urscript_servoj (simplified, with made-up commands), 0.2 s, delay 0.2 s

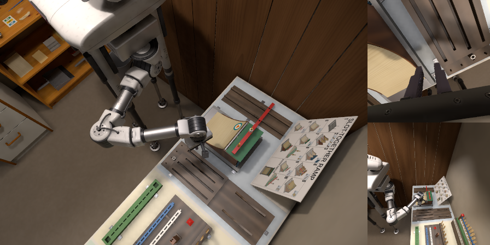R joints 72 89 -85 127 -88 94 -114, 622 -60 108, 0 0 -100, -20 -98 0, 22. Torso joints 645. Base. Camera 871 -258 1106, -35 20 -91, 67 74 -9
servoj([1.2599, 1.5599, -1.4827, 2.2097, -1.5280, 1.6428, -1.9870])
rq_move(204)
set_torso([0.645])
set_base([0.000, 0.000, 0.0000])

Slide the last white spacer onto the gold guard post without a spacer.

servoj([1.5478, 1.4991, -1.5770, 2.2871, -1.6299, 1.6090, -2.4273])
